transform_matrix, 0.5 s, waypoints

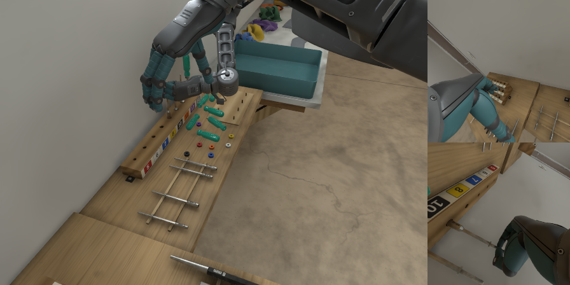R 334 -429 166, 28 -95 -12, 96 29 0, 0, tips 17 37 106, 19 53 108, 6 45 62, -10 43 56. L 514 -7 422, 0 0 -100, -100 0 0, 96, tips 15 12 123, 21 -106 124, 4 -106 125, -13 -107 122. Base. Camera 733 369 667, -46 -60 -65, -79 61 0
right matrix: -0.032 0.958 0.285 0.334 0.118 0.287 -0.951 -0.429 -0.993 0.003 -0.122 0.166; gripper: 0.000; thumb: 0.017 0.037 0.106; index: 0.019 0.053 0.108; middle: 0.006 0.045 0.062; ring: -0.010 0.043 0.056
left matrix: 0.000 -1.000 0.000 0.514 -1.000 0.000 0.000 -0.007 0.000 0.000 -1.000 0.422; gripper: 0.096; thumb: 0.015 0.012 0.123; index: 0.021 -0.106 0.124; middle: 0.004 -0.106 0.125; ring: -0.013 -0.107 0.122
base: 0.000 0.000 0.000

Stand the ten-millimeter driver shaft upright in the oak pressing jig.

right matrix: -0.032 0.958 0.285 0.336 0.118 0.287 -0.951 -0.434 -0.992 0.003 -0.122 0.154; thumb: 0.018 0.042 0.104; index: 0.020 0.046 0.104; ring: -0.010 0.042 0.057
